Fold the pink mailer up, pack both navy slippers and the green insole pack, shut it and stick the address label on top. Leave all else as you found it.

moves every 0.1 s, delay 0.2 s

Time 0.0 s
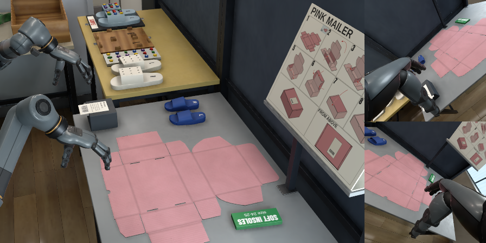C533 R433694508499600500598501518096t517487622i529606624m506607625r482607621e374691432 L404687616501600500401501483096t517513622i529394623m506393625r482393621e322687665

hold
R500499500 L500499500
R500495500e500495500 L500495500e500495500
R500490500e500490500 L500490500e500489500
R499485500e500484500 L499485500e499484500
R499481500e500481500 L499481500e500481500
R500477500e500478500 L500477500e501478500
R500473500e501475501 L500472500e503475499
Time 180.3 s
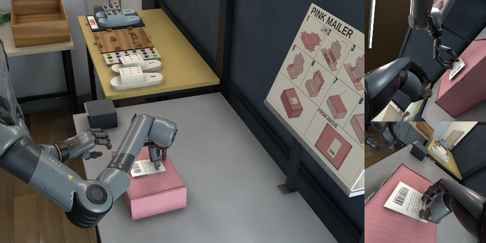C533 R479728552500600500484500599023t516529623i526570625m506567625r486568621e447678448 L437714559546566559432569476023t516473624i525433624m506433624r486433621e347708598

R480506489i500498499 L483489531e481481531
R488513494t500499500 L490494520
R497516499
R500512500 L501501501
hold
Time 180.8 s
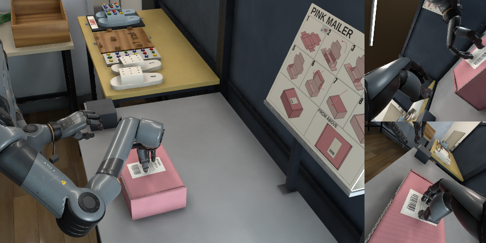C533 R471730548501600500484500599025t517526624i525568624m506568625r486568621e443680442 L430710571546566559432569476023t516473624i525433624m506433624r486433621e340701610

R501501499
R499493499
R493489497
R485489494
R481497492500501500500
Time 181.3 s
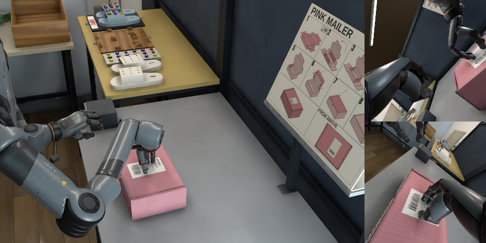C533 R470728548500600500484500599026t516526624i525568624m506568625r486568621e443679441 L431710571546566560432569476023t516473624i525433624m506433624r486433621e340702610

R482506493
R489513497
R497515499
R500512500
hold
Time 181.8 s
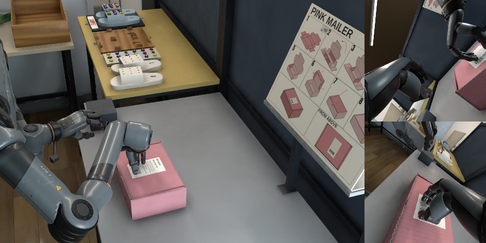C533 R463730545500600500485500599026t517525624i525568624m506568624r486568621e440681437 L430710571546566560432569476023t516473624i525433624m506433624r486433621e340702610

R500501499
R501491498
R503478491
R504470480e503480481
R508472464
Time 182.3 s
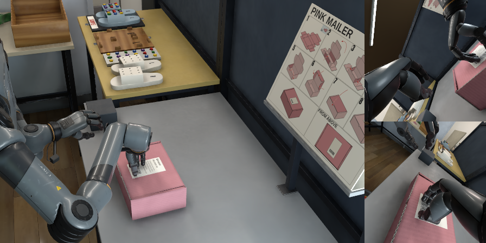C533 R463728545500600500485500599026t516526624i525568624m506568625r486568621e440679436 L431710571546566560432569476023t516473624i525433624m506433624r486433621e340702610

R512477450
R514481444
R515481442
R514480443
R514480443
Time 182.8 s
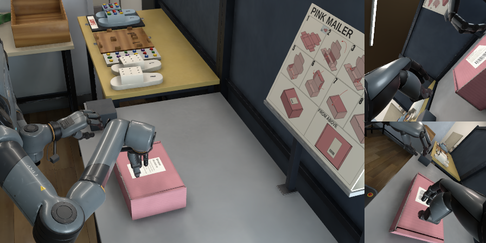C533 R468715521501600500485500599026t516526624i525568624m506568625r486568621e433663416 L430710571546566560432569476023t516473624i525433624m506433624r486433621e340702610

R514480443
R513481447499499501500
R508488467
hold
R501500499
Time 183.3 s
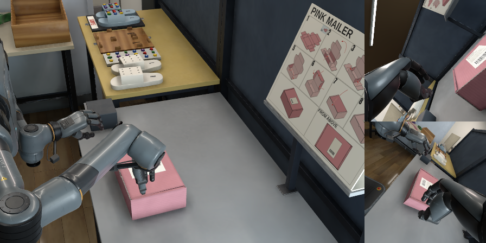C533 R474704491500600500484500599026t516526624i525568624m506568625r486568621e421644404 L430710571546566560432570476023t516473624i525433624m506433624r486433621e340702610

hold
R500500500500500500500
R500500499
L499500499
L498499499
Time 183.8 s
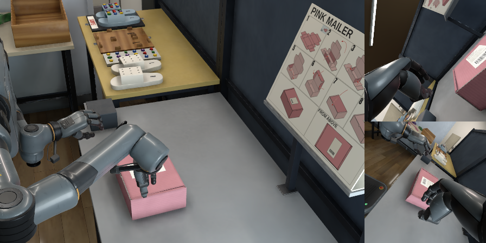C533 R474704491500600500484500599026t516526624i525568624m506568625r486568621e421644404 L430710571546566560432569476023t516473624i525433624m506433624r486433621e340702610

L498499500
hold
L499500500
hold
hold
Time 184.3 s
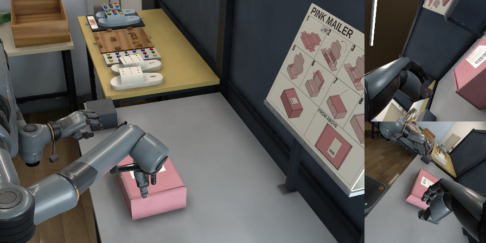C533 R475704491500600500484500599026t516526624i525568624m506568625r486568621e421644404 L430710571546566560432569476023t516473624i525433624m506433624r486433621e339702610

hold
hold
hold
hold
hold
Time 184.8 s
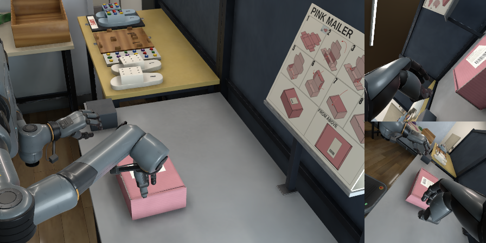C533 R475704491500600500484500599026t516526624i525568624m506568625r486568621e421644404 L430710571546566560432569476023t516473624i525433624m506433624r486433621e339702610

hold
hold
hold
hold
hold
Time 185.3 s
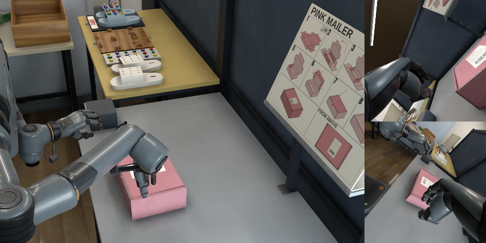C533 R475704491500600500484500599026t516526624i525568624m506568625r486568621e421644404 L430710571546566560432569476023t516473624i525433624m506433624r486433621e339702610

done
